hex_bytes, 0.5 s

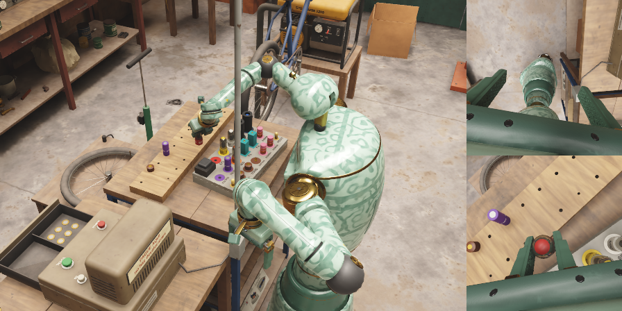R -147 1234 1643, -30 84 45, 83 1 55, 28. L 42 1056 882, 0 100 1, -72 0 69, 110. Base. Camera 1390, 0 64 77, 100 0 0

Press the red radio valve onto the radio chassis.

4E598070269180CA35FE5800800800800800800000800800800
